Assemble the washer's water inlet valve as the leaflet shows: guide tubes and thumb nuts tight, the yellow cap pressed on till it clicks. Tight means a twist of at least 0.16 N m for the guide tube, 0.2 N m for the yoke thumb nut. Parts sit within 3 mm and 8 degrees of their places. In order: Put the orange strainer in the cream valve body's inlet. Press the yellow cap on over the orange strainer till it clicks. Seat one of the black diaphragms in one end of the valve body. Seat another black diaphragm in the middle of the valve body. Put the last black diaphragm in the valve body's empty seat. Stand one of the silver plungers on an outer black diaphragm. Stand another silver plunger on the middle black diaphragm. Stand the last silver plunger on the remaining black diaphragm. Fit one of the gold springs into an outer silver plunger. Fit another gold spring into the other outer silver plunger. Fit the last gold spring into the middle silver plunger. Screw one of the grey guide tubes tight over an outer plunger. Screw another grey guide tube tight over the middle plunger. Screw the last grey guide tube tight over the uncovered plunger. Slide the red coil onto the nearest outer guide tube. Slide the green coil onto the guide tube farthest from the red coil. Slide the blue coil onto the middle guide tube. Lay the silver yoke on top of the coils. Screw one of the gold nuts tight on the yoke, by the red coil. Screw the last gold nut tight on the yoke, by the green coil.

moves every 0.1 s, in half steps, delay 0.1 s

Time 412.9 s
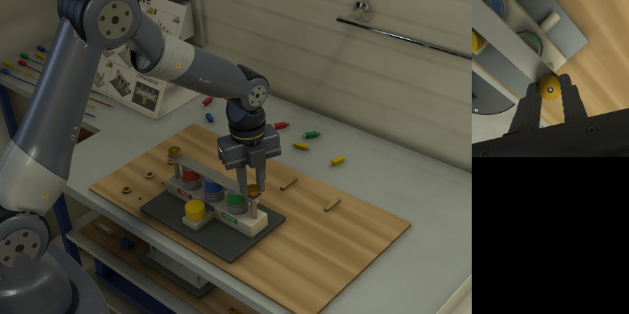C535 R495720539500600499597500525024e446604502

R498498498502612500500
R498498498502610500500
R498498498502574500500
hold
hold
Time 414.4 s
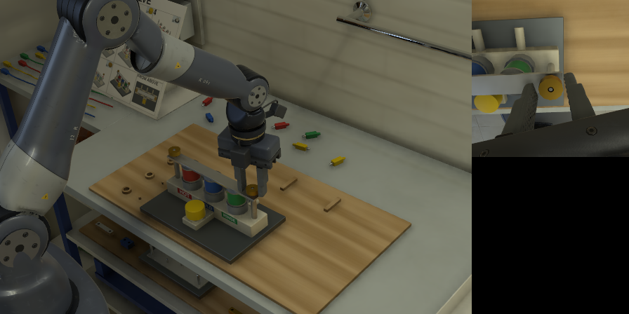C535 R495720539500600500592500461034e446604502

R498498498498390498500
R500498500498388498500
R500498500500388500500
R498500498500390500500
R498500498500390500500
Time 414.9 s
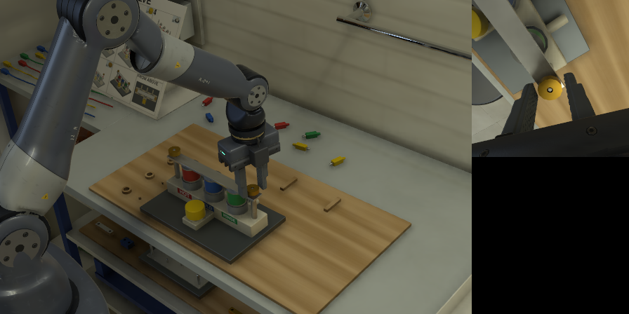C535 R495720539500600500579500562034e446604502

R498498498498388498500
R500498498500388498500
R500498500500388500500
R500500498498390500500
R498500498498390498500
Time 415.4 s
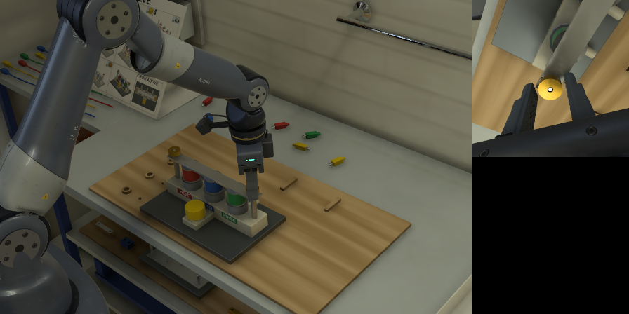C535 R495720539500600500485500599034e446604502

R498498498500388498500
R500498498500390500500
R500500498500390500500
R500500500500390498500
R498498498500390498500
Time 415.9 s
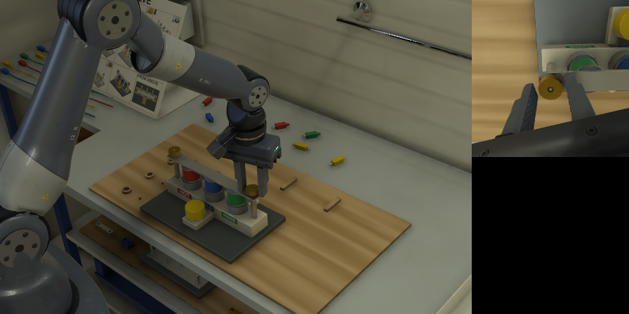C535 R495720539500600500407500536034e446604502

R498498498498388498500
R500498498498388498500
R500498500500390500500
R500498498500390500500
R498500498500390498500
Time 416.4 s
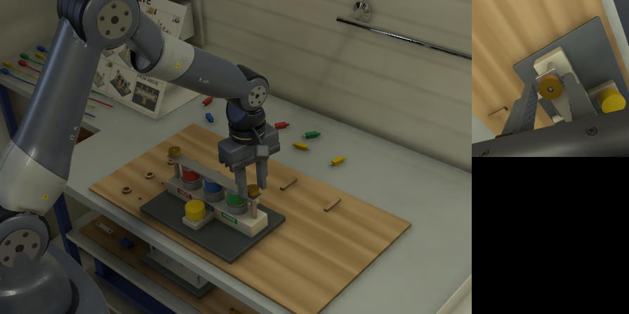C535 R495720539500600500417500445034e446604502

R498500498500388498500
R500498500500392498500
R500498498500426500500
R498500498500472500500
hold
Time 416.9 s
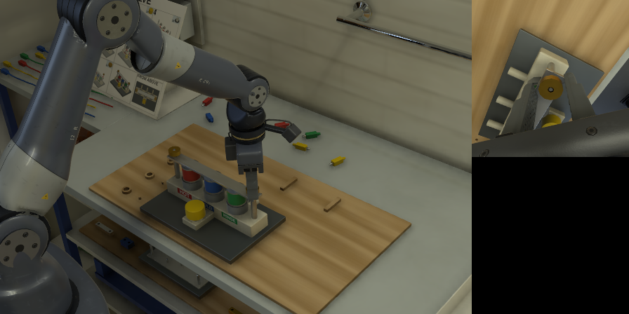C535 R495720539500600500506500400034e446604502

hold
R500498498500500500466
hold
hold
hold
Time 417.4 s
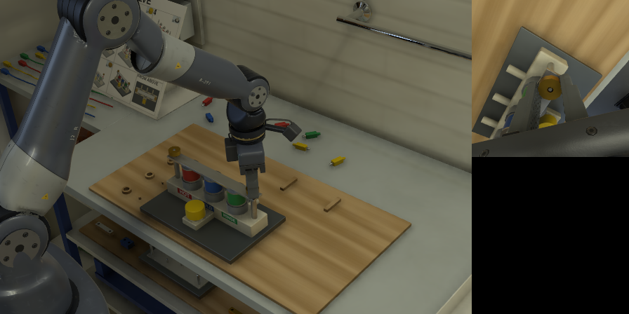C535 R495720539500600500508500400025e446604502

R500498498500504500500
R500498498500538500500
R500498498500582500500
R500498500500606500500
R500498500500612502500
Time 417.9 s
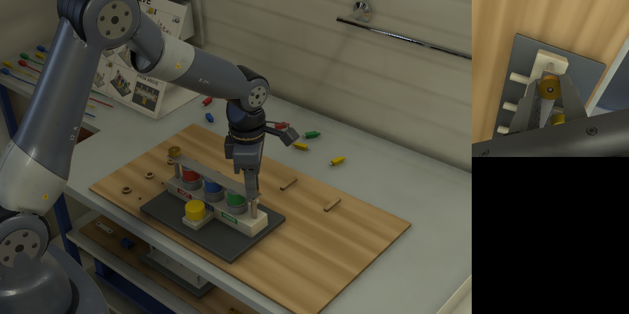C535 R495720539500600500478500402024e446604502

R500498498502612502500
R500498498502610500500
R500498498502610500500
R500498500502610500500
R500498500502612502500
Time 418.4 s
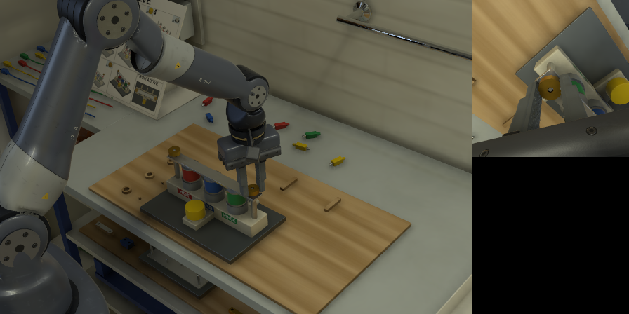C535 R495720539500600500404500472024e446604502

R500498500502612502500
R500498498502612502500
R500498498502610502500
R500498498502612502500
R500498498502610502500
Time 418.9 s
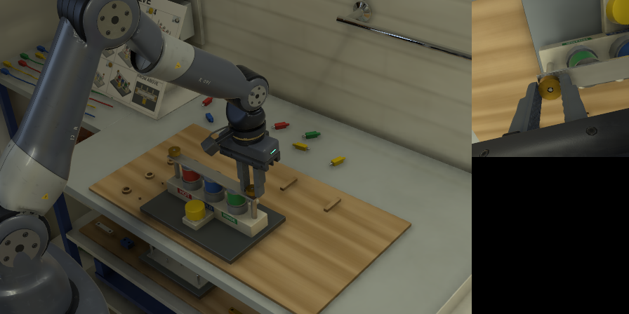C535 R495720539500600500429500570024e446604502

R498498500502612502500
R498498500502612500500
R500498500502612500500
R500498498502610500500
R500498498504612500500
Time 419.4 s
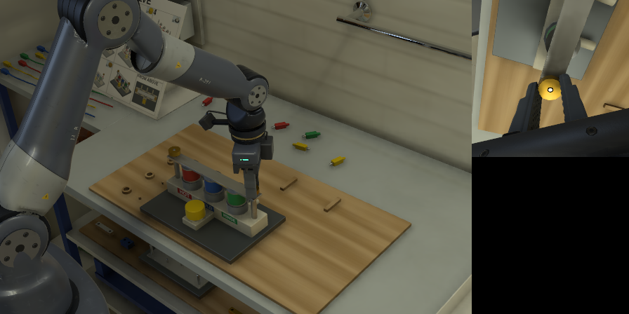C535 R495720539500600499525501597024e446604502

R500498498504610500500
R500498500502610500500
R500498500502612500500
R500498500502610500500
R500498500502612500500
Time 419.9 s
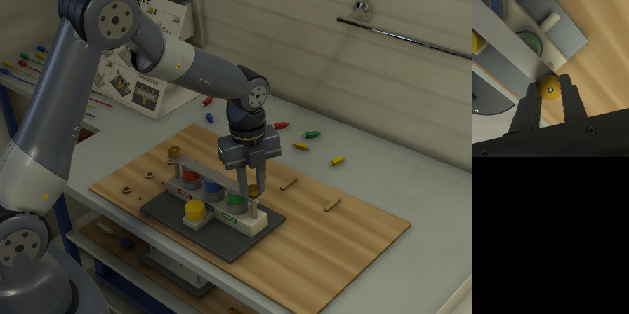C535 R495720539500600499597500525024e446604502

R500498500502610500500
R500498498502606500500
R500498498502574500500
R500498498502530500500
R500498500502506500500
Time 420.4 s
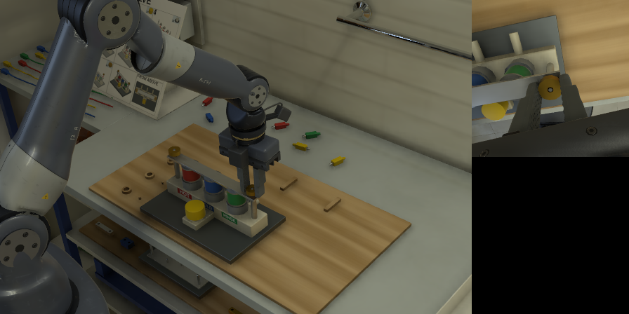C535 R495720539500600499577500437024e446604502

hold
R500498500502500500510
hold
R498500498
hold
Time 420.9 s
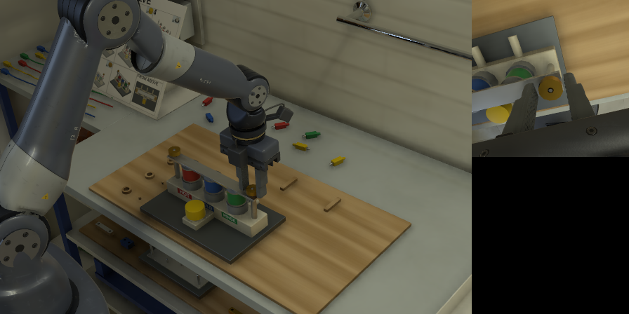C535 R495720539500600500575500434034e446604502

R498498498500496500500
R498498498500462500500
R498498498500418500500
R500500498500394498500
R500500498500388498500
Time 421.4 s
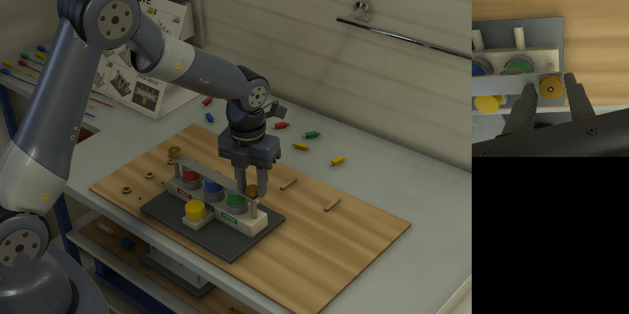C535 R495720539500600500592500460034e446604502

R498498498500390498500
R498498500500388500500
R500498500498390500500
R500500498498390498500
R498500498500388498500
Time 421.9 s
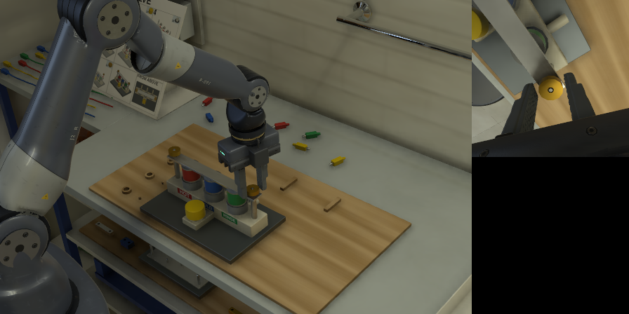C535 R495720539500600500580500560034e446604502

R498498498500390500500
R500498498500390500500
R500500498500388500500
R500500498500388498500
R500498500500388498500
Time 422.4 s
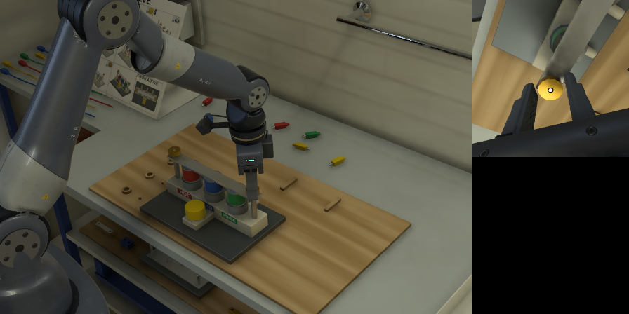C535 R495720539500600500487500599034e446604502

R498498500498390498500
R498498498498390498500
R500498498500390500500
R500498498500390500500
R500500498500390498500
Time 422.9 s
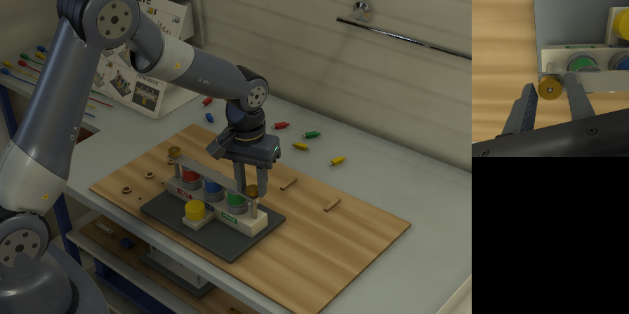C535 R495720539500600500407500536034e446604502

R498500498500390498500
R498498498498390498500
R500498500498390498500
R500498500500388500500
R498500498500390500500
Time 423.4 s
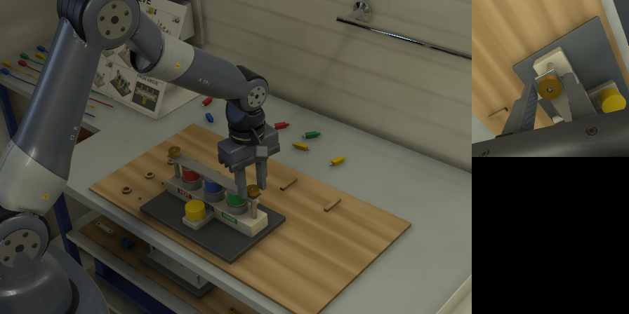C535 R495720539500600500423500437034e446604502

R498500498500390498500
R500498498500392498500
R500498498500428498500
R500498498500472500500
hold
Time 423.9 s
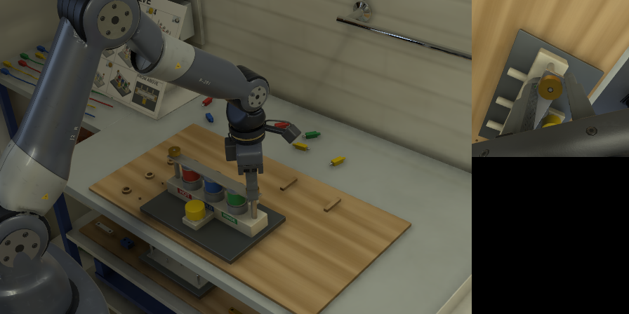C535 R495720539500600500501500400034e446604502

R500500498500500500500
R498500498500500500466
hold
hold
hold
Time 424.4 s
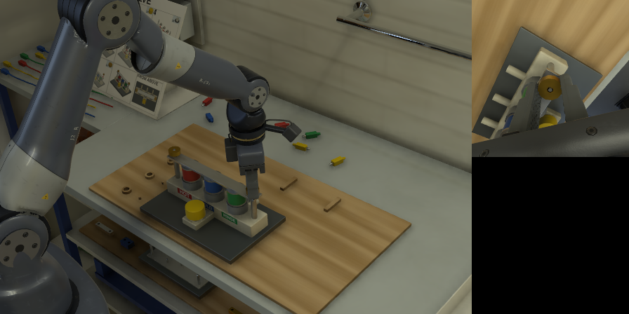C535 R495720539500600500508500400025e446604502

R500498498500504500500
R500498498500536500500
R500498498500578500500
R500498498500600500500
R500498498502606500500
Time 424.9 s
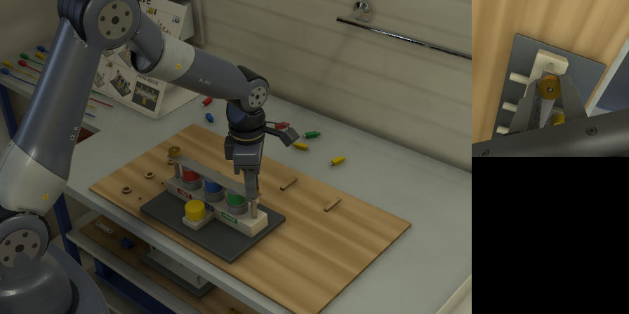C535 R495720539500600500479500402024e446604502

R500498498502606502500
R498498498502608502500
R498498498502608500500
R498498498502606500500
R498498498502606502500
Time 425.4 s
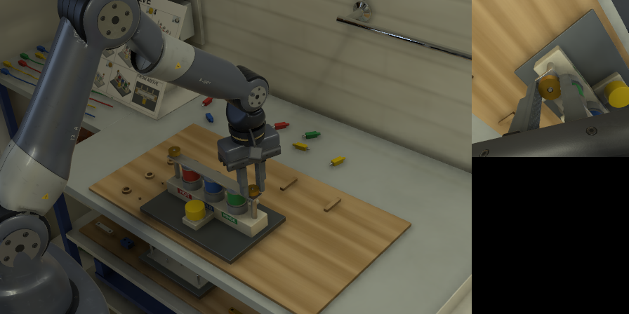C535 R495720539500600500406500467024e446604502

R498498498502606502500
R498498498502606502500
R498498498502606502500
R498498498502606502500
R498498498502604502500
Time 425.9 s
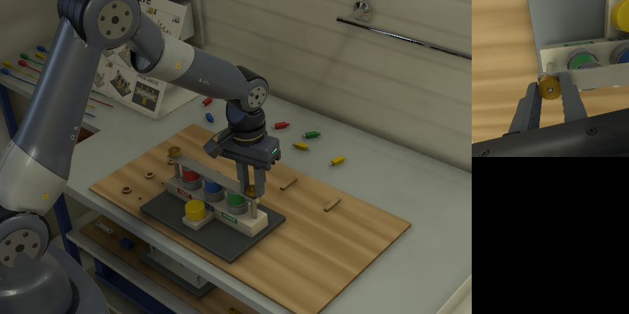C535 R495720539501600500422500563024e446604502

R498498498502606502500
R498498498502608502500
R498498498504606502500
R498498498504606502500
R498498498502606502500
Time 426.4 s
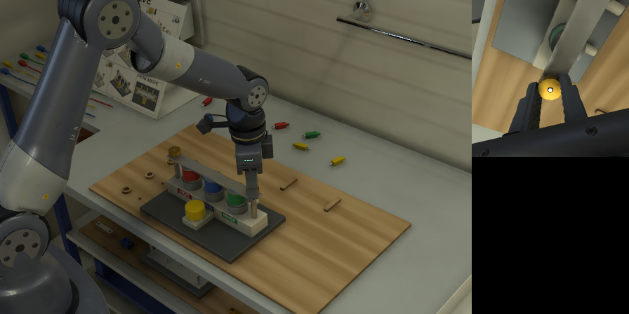C535 R495720539500600499511501599024e446604502

R498498500502604500500
R498498500502588500500
R498498500502566500500
R498498500502554500500
R498498500502552500500
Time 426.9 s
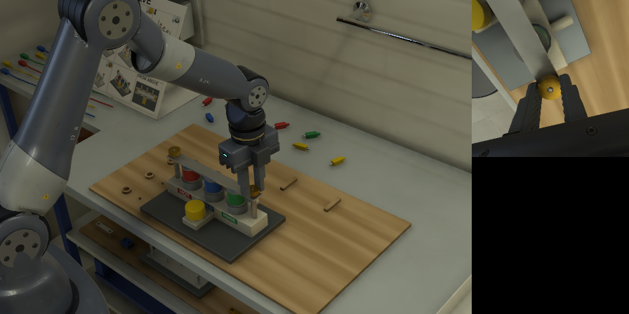C535 R495720539500600499583500556024e446604502

R498498500502552500500
R498498500502550500500
R498498500502534500500
R498498500502514500500
hold
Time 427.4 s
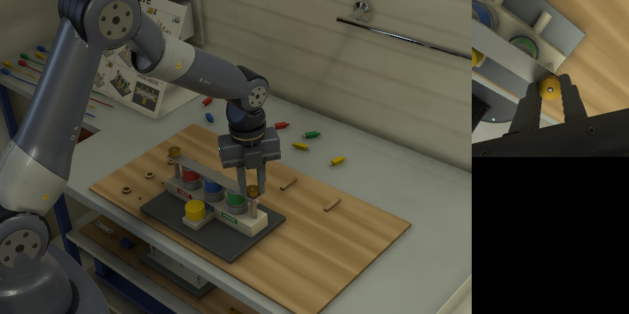C535 R495720539500600499599500517024e446604502

R498498500502502500500
R498498500502502500510
hold
hold
R500498498
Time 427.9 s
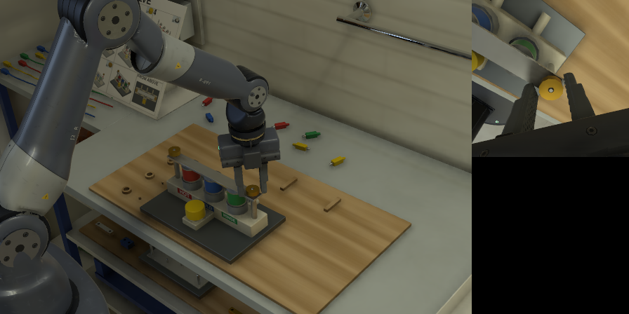C535 R495720539500600500599500515034e446604502

hold
hold
R500490498
R496480496500496500500
R487464487500476500500
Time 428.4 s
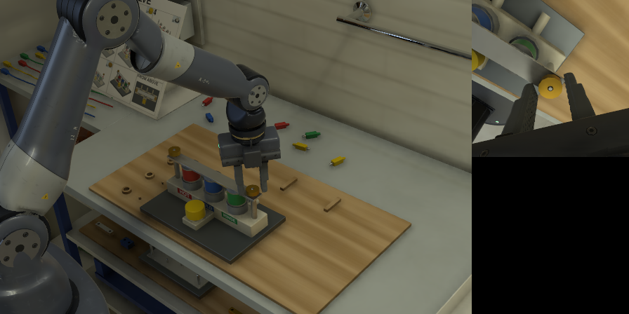C535 R495719539500600500599500515034e445604502

R477450475500452500500
R466450462500430498500
R458456456500416498536
R457458454498410500500
R459460454498410500500
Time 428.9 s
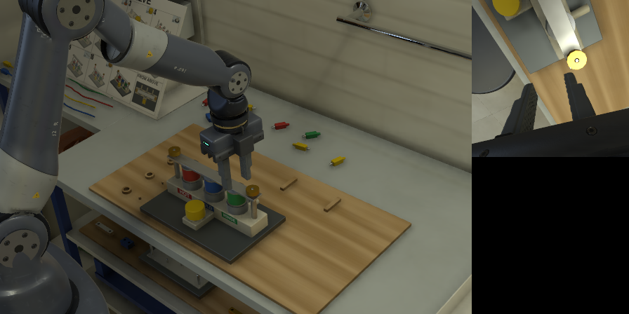C535 R487707530501600501574499567039e435595493

R459462454500410500500
R460468456498416500500
R468484466498432500500
R479498477500454500500
R491502487500476500500
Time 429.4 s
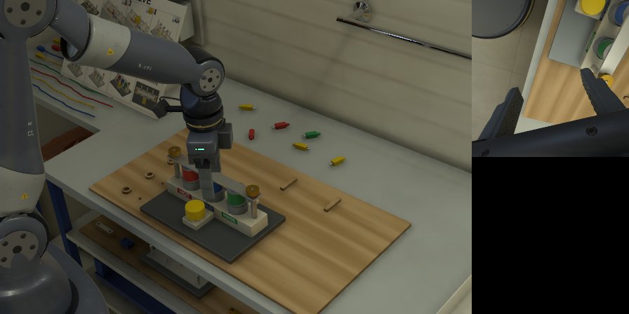C535 R477700520500600501509499600070e423589483

hold
R500500500
hold
hold
hold
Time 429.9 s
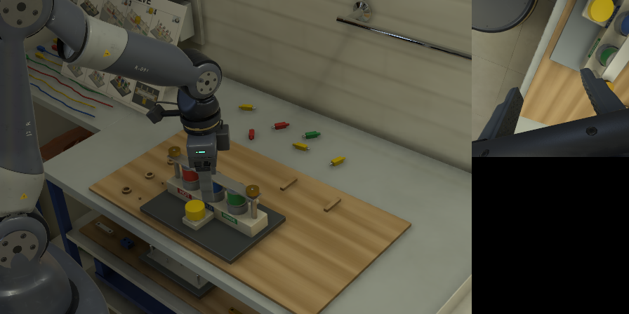C535 R476700519500600500503500600070e422588482

hold
hold
hold
hold
hold
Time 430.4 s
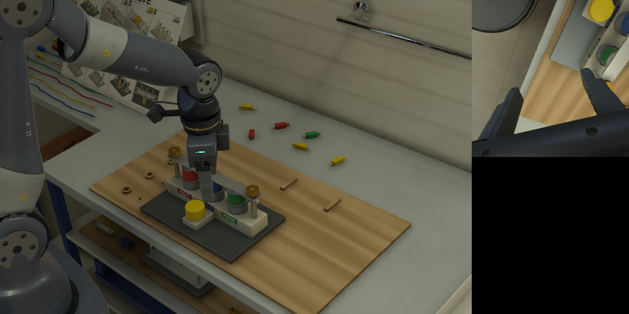C535 R476700519500600500503500600070e422588482

done
